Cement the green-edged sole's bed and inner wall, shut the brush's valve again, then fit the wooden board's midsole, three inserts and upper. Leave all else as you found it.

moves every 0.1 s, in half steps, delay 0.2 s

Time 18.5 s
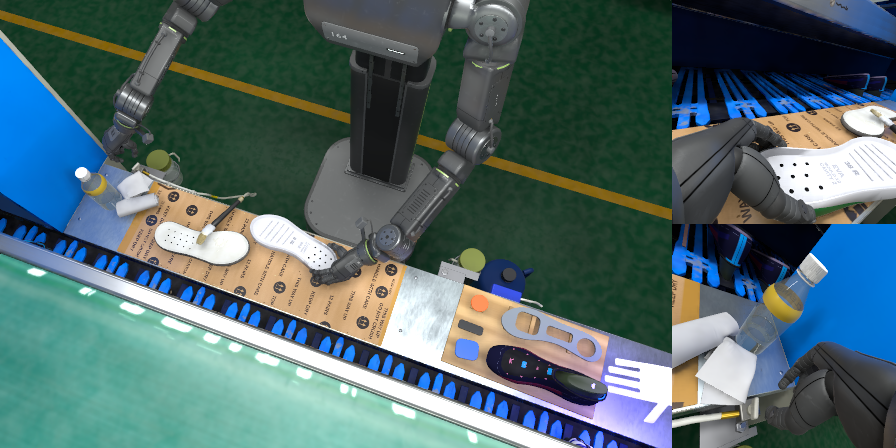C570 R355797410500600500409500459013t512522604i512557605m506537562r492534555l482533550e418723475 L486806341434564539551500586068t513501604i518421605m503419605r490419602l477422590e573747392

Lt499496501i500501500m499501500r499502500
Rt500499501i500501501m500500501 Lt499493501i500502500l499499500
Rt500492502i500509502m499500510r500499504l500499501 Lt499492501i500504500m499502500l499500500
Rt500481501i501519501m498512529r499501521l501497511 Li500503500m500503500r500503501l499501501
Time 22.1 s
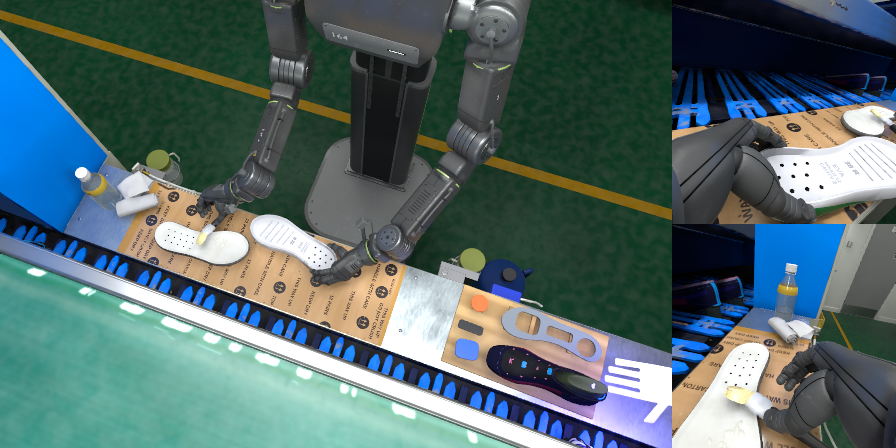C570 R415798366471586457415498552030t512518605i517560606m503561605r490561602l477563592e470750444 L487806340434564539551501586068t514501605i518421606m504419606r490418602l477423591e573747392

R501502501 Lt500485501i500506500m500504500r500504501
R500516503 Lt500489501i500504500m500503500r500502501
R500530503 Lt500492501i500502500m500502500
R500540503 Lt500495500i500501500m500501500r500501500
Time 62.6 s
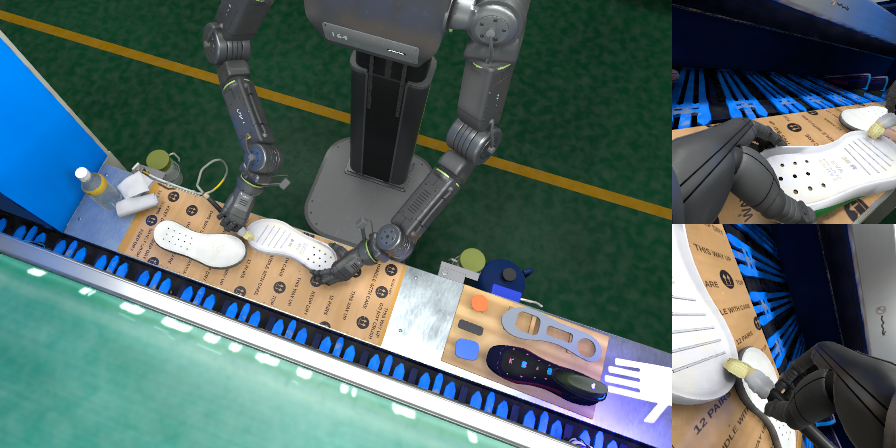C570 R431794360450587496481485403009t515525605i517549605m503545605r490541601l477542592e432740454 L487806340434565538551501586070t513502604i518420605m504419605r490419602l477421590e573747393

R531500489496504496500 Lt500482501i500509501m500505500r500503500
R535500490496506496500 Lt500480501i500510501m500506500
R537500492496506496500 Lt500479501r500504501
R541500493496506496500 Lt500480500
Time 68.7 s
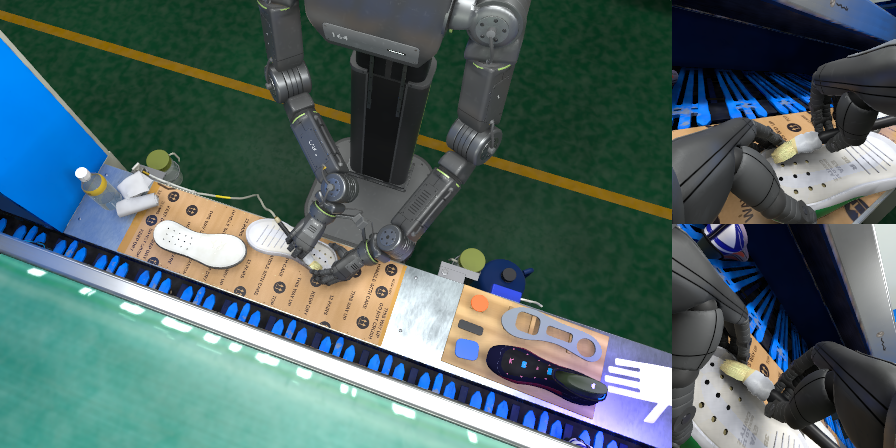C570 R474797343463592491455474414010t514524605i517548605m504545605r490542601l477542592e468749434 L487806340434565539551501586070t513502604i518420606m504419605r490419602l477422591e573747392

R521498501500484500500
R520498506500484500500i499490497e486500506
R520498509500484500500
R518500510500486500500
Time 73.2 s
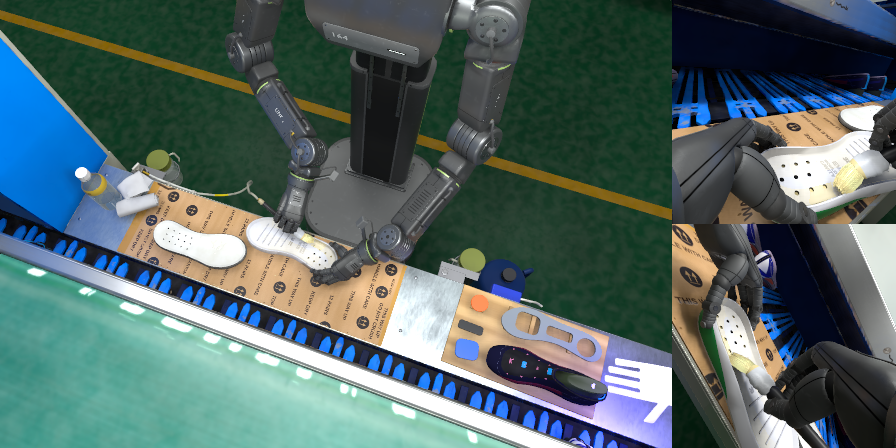C570 R465797360466592480490476403009t516526605i518551606m503546605r490541602l477542592e444745455 L487806341434565539551500586071t514504604i518421605m504419605r490420602l478422591e573747393

R465496524506498509500 Lt500491501i500503500l498500500
R466496525506498509500
R466496525t490520492r501497499 Lt500492501i500502501r500501500
R466496525506500506500 Lt500494501i500501500m500501500
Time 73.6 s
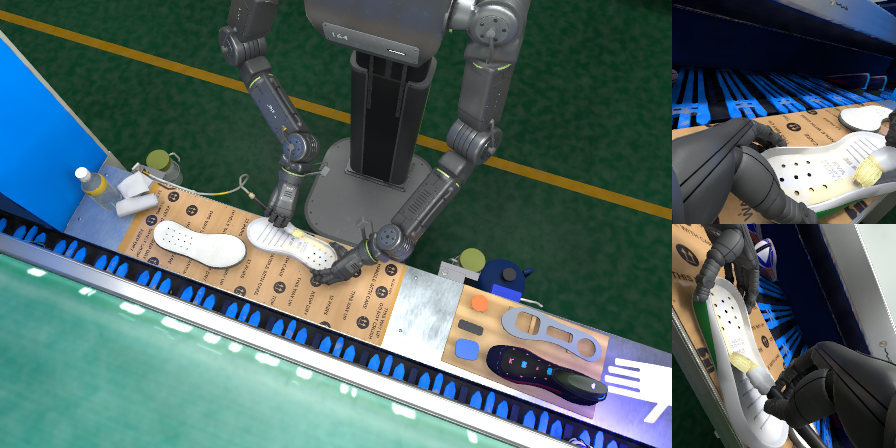C570 R459797364462591483491478403009t517526605i517551606m503546605r490541602l477542592e440743457 L487806341434565539551501586071t513504604i518421605m504419605r490420602l477422590e573747393

R467496524506500506500i499485494r501496498e472484511
R466496523506500509500 Lt501491501i499503500m500502500
R466496520504500507500 Ll497499500
R465496518504500507500 Lt501492501i500503501
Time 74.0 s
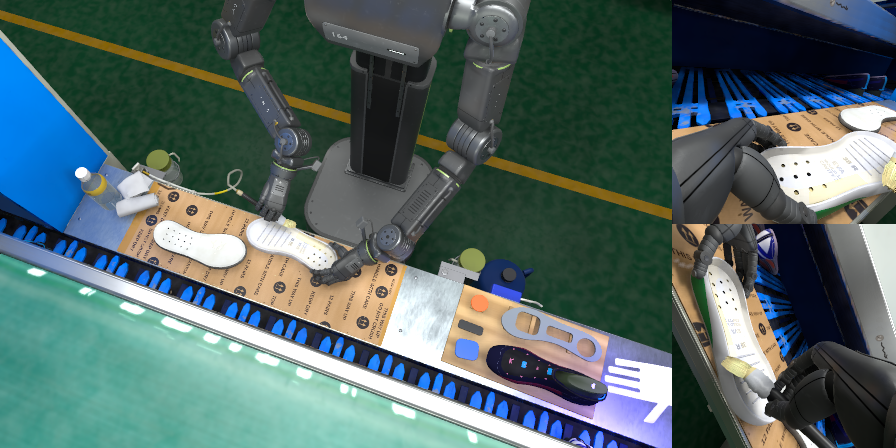C570 R453796368460590486492481402010t514525605i517549605m503546605r490543602l477542592e436741460 L487806341434565539551500586072t513504604i518420605m504419605r490419602l478422590e573747392

R463496514504500507500 Lt500494501i500502501m500501500l498500500
R463496511504500507500t494522492 Lt500495501
R465496507506500506500 Lt500492501i500503500m500502500l498500500
R466496506506500506500 Lt500487501i500505500m500503500r500502501
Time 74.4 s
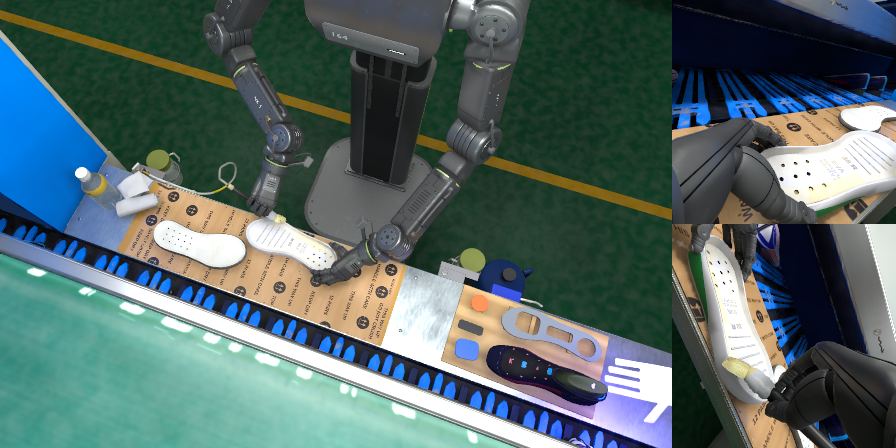C570 R447796371456589488492483402010t514525605i516549605m503546605r490542602l477542592e432738462 L487806340434565539551501586071t514503604i518420606m504419605r490419602l477422590e573747392

R467496501 Lt501482501i500508501m500505500r501503501l497500500
R469496500503500506500 Lt501484501
R469496497503502506500 Lt500488501i500506501m500504500r500502500
R470498496503504506500 Lt500489501
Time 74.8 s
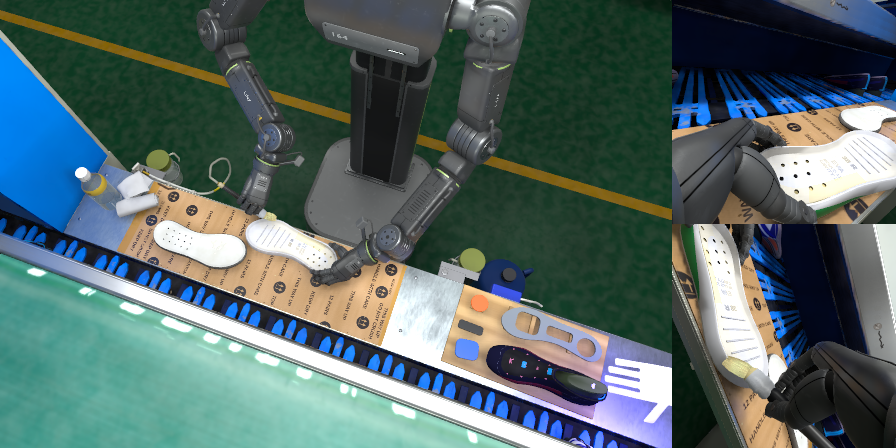C570 R441795372454588490493485401010t514525605i516549605m503546605r490542602l477542592e428736463 L487806340434565539551501586070t514502604i518420605m504419605r490419602l477422590e573747392

R470498493
R473498490501504504500t495522492r501494497
R473498487
R476498484501504501500
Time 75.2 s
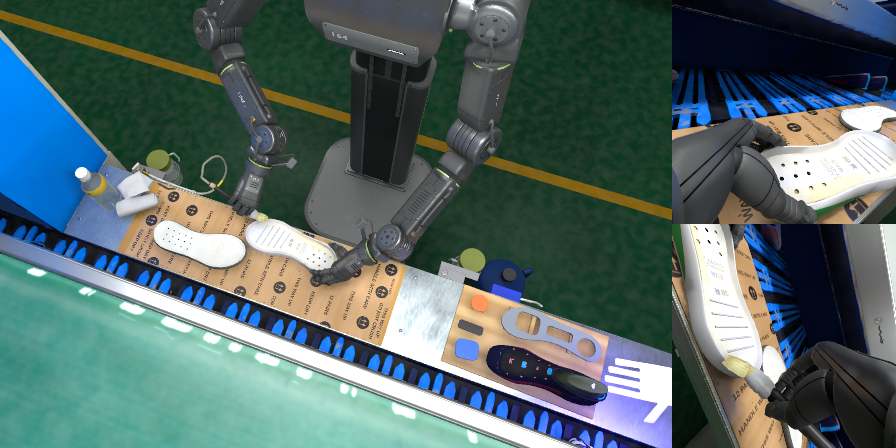C570 R436795371451587492492487401010t514525605i516549605m503546605r490542602l477542592e427735462 L487806340434565538551501586070t514502604i518420606m504419605r490419602l477422590e573747393

R476498482
R479498479500504500500
R482498476
R485498473e496500476
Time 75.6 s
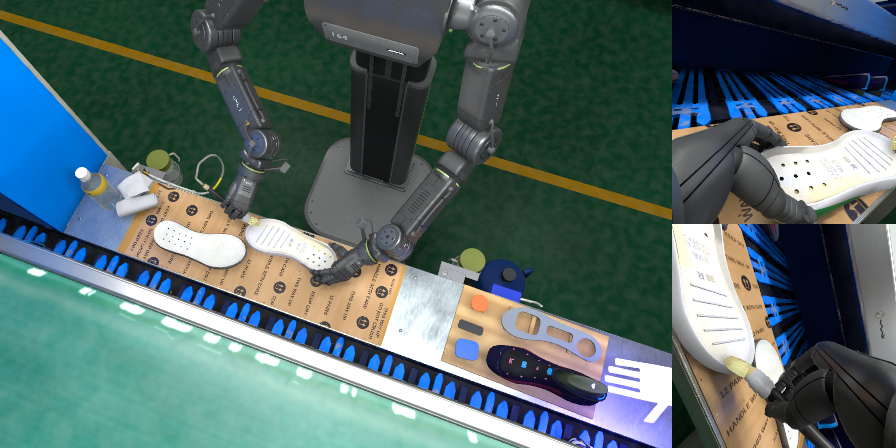C570 R431795369450587494490487401010t514525605i516549605m503545605r490542602l477542592e426735460 L487806340434565538551501586070t514502604i518420606m504419605r490419602l477421590e573747393

R489498472500502500500e497502472
R494498472
R499498470500502500500t496523492r500496498
R504496470500502500500
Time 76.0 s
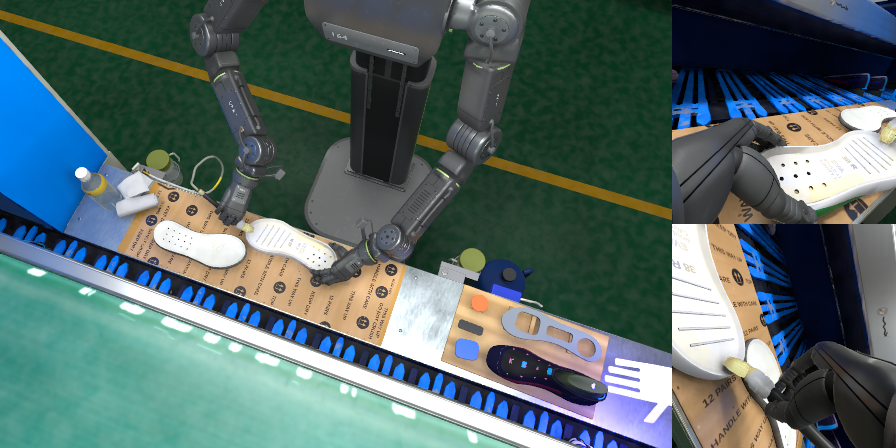C570 R428795365450587495488487402010t514525605i516549605m503545605r490541602l477542592e425736456 L487806340434565538551501586070t514502604i518420606m504419605r490419602l477421590e573747393

R510498470500504500500
R513498473499504499500
R518498476r501495498
R521500479497502497500
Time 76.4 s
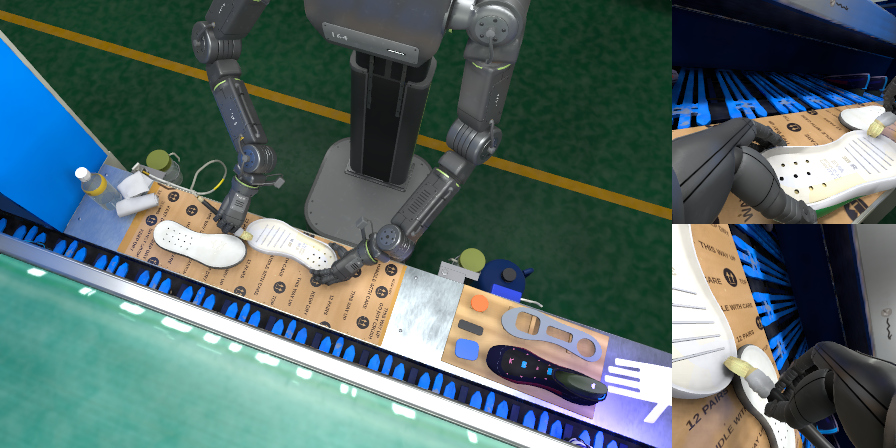C570 R429795360451587496486487402010t514525605i516549605m503545605r489541601l477542592e427737452 L487806340434565538551501586070t514502604i518420606m504419605r490419602l477421590e573747393

R526500483496502496500
R528500486494502497500
R531500489494504497500
R535500490496506496500
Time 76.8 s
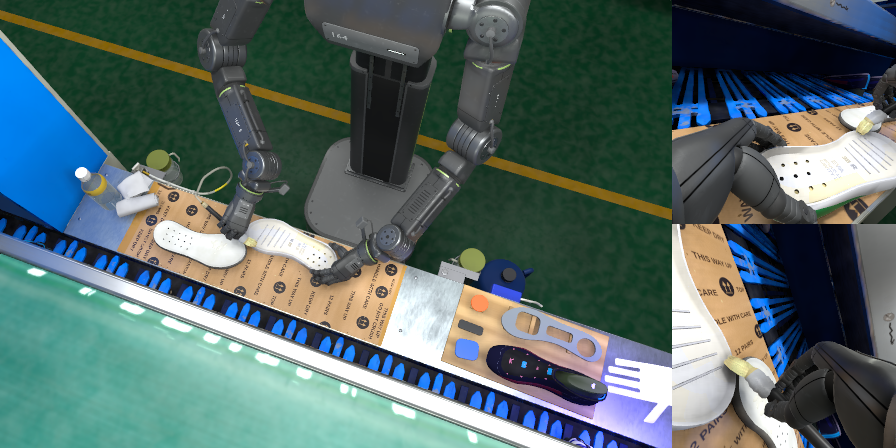C570 R432795356452588495484486402010t514525605i516549605m503545605r489541602l477542592e430739449 L487806340434565539551501586070t514502604i518420606m504419605r490419602l477421590e573747393

R538500493494506494500 Lt499489501r501502500l496500500
R538500496494506494500
R530496504
R520490514
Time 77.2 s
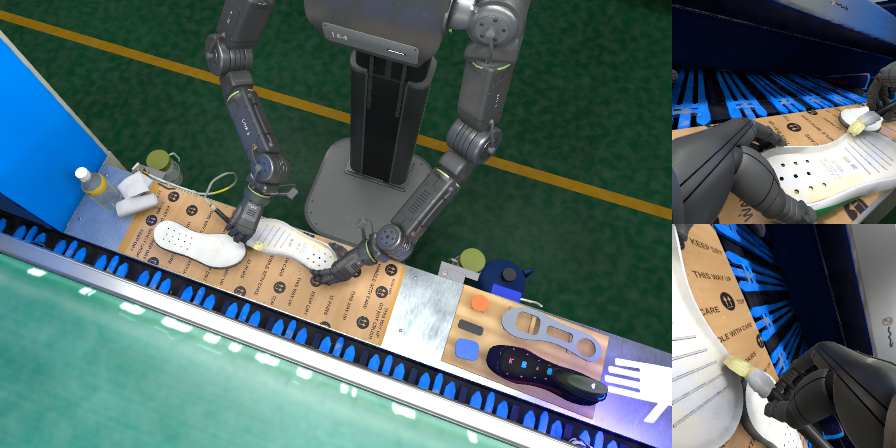C570 R437795354454589494481484403010t514525605i516549605m503545605r489540602l477542592e434741447 L487806340434565539551501586070t514502604i518420606m504419605r490419602l477421590e573747393

R510476521500498500500
R504466527501494501500
R501462533503488503500e463480528
R500466537503484503500
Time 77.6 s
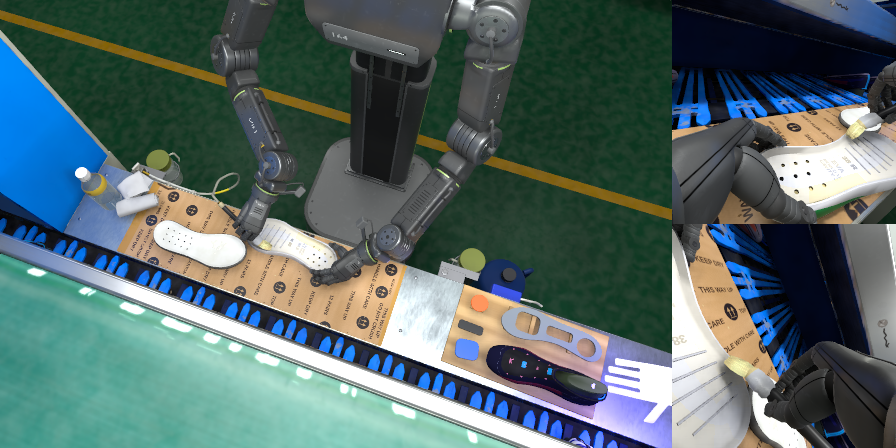C570 R441794355455589493479483404010t515525605i516549605m503545605r489540602l477542592e436742449 L487806340434565539551501586070t513502604i518420606m504419605r490419602l477421590e573747393

R500478528503486503500
hold
R500494506
hold
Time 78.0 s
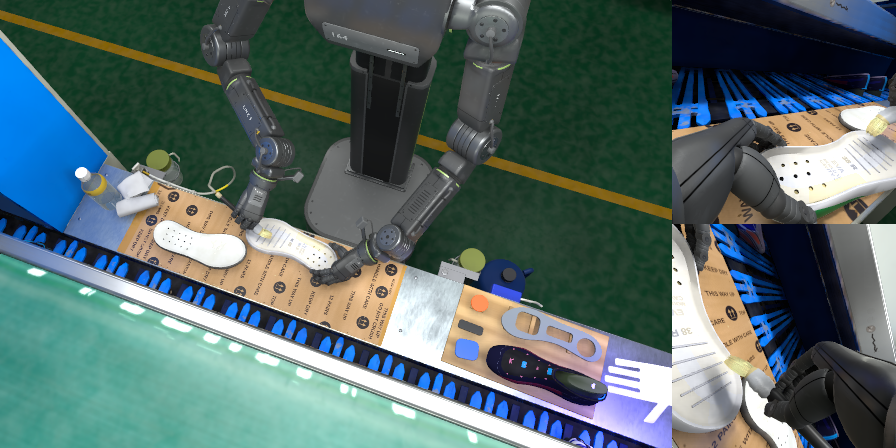C570 R441789360455589491486483402010t515525605i516549605m503545605r489540602l477542592e430739453 L487806340434565539551501586070t513502604i518420606m504419605r490419602l477421590e573747393

hold
hold
R520504503497500503500 Lt501489501i501506501
R541512504496500504500
R569520507493498507500
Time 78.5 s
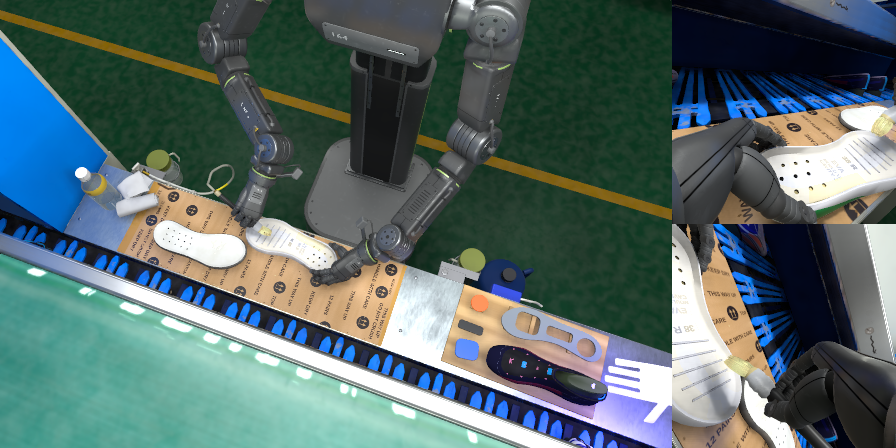C570 R441788361455589491488484402010t515525605i516549605m503545605r489540602l477542592e429738454 L487806340434565539551501586070t513502604i518420606m504419605r490419602l477421590e573747393

R585524509491498508500i501487495m500495498r502495497
R582522506490498507500 Lt500487501i500507501r500503501l495501501
R568520506491500506500
R541520504t495523491i499489496r501494496
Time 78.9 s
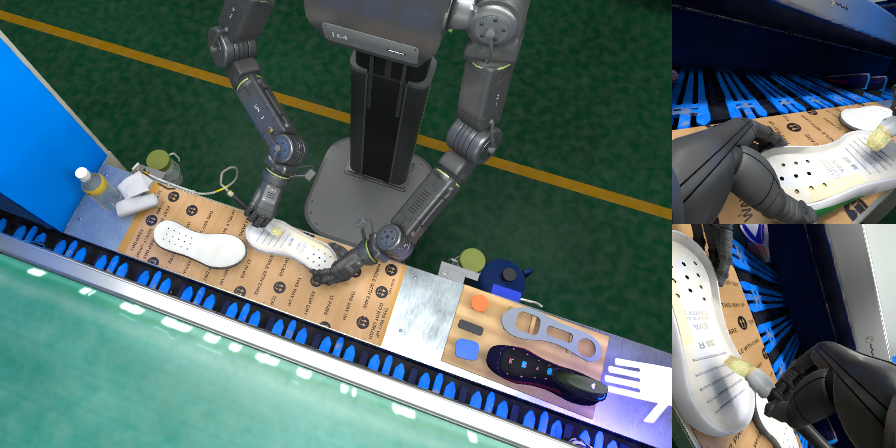C570 R450791362452587488489480403010t515525605i517549605m503545605r489540602l477542592e436742454 L487806340434565539551501586070t514502604i519420606m504419605r490419602l477421590e573747393

R521522504 Lt500486501r500502500l496500500
R508522506 Lr500501500
R506518511 Lm500505500
R497510520501498501500 Lr500502500
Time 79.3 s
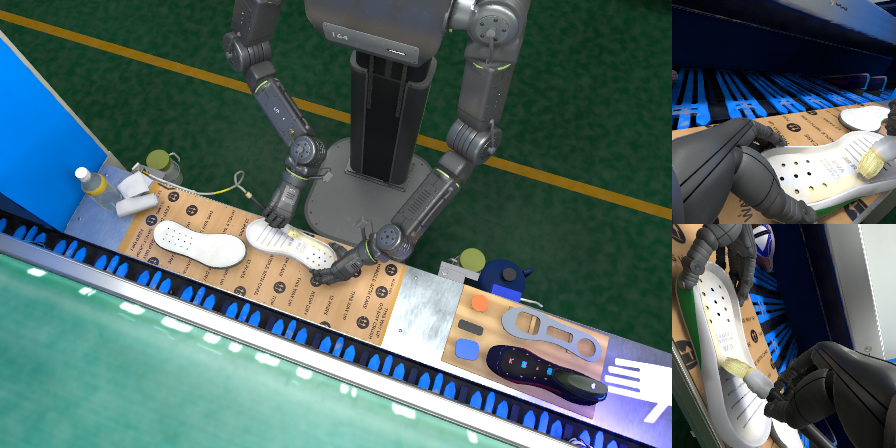C570 R458794362450585485489476403010t515524605i518549605m503545605r490541601l477542592e443745454 L487806340434565539551501586070t514502604i519420606m504419605r490419602l477422591e573747392

R487504527504498504500
R476500530504498507500e476488515
R469498528504500507500
R467496527504500507500
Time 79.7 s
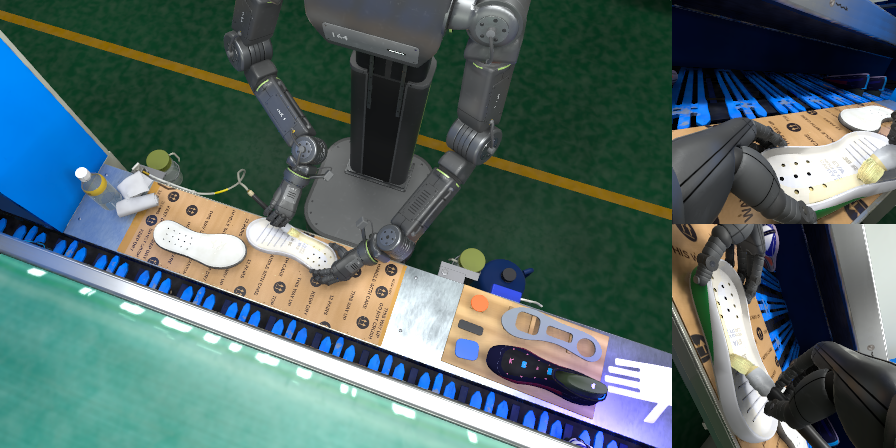C570 R458797365449585485490477403009t516526605i517550606m503545605r490541601l477542592e443745456 L487806340434565539551501586070t513502604i519420606m504419605r490419602l477422591e573747392

R466496525506500506500
R466496523507500507500
R465496518507500507500t493521492
R463496517506500509500
